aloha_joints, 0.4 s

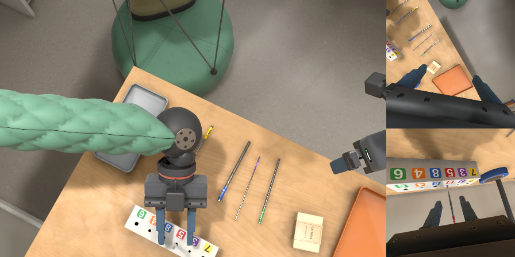R joints 125 41 -127 126 -137 81 -67, 783 -205 97, 82 -29 -50, 34 94 0, 43. L joints 118 38 -96 97 -67 98 -120, 758 137 255, 0 0 -100, 0 100 0, 110. Torso joints 476. Camera 767 -168 881, -22 8 -97, 32 95 0
[2.057, 0.660, -1.673, 1.695, -1.173, 1.716, -2.096, 1.00, 2.183, 0.707, -2.220, 2.192, -2.386, 1.405, -1.168, 0.39, 0.476]

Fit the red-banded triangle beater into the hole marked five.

[2.057, 0.660, -1.674, 1.696, -1.173, 1.716, -2.096, 1.00, 2.261, 0.707, -2.176, 2.289, -2.292, 1.479, -1.154, 0.93, 0.476]
